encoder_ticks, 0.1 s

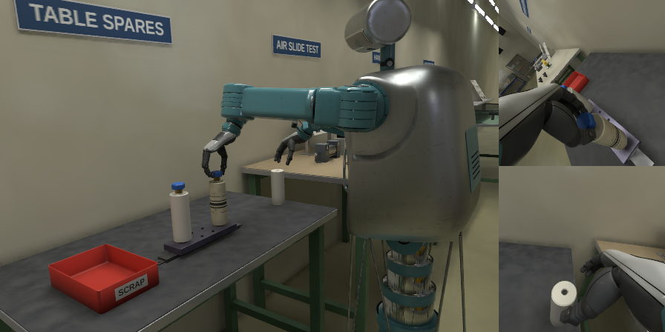R joints 51 50 -42 108 -144 72 -98, 587 -259 187, 22 38 -90, 87 -49 0, 80, tips 15 -1 124, 21 94 125, 4 94 125. L joints 103 13 -102 72 71 -107 133, 580 163 219, 1 0 -100, -22 -98 0, 31, tips 15 -23 124, 21 -69 125, 4 -70 125. Torso joints 291. Camera -267 1068 472, 60 -77 -19, -79 -61 -5
2633,2612,1566,3277,408,2872,929,80,15,-1,124,21,94,125,4,94,125,3223,2200,889,2867,2861,828,3559,31,15,-23,124,21,-69,125,4,-70,125,291

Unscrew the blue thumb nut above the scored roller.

2633,2613,1567,3279,409,2872,929,80,15,0,125,21,94,125,4,94,125,3245,2202,859,2885,2885,850,3560,31,15,-22,124,21,-70,125,4,-71,125,290
